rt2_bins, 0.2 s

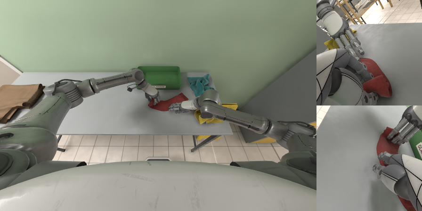R 461 -181 807, -5 -11 -99, 40 91 -12, 39, tips 30 105 101, 29 155 105, 4 164 111, -19 157 106. L 557 40 822, -2 -4 -100, 41 91 -4, 8, tips 17 -41 133, 25 -65 135, 6 -65 136, -11 -60 131. Base. Head 0 57. Camera 125 -1 1454, 54 0 -84, 0 -100 0

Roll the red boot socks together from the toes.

0 127 126 132 129 127 128 165 128 128 128 128 128 128 128 128 128 128 128 128 128 127 131 139 123 128 255 128 127 128 128 129 127 128 129 128 128 129 128 128 128 128 128 128
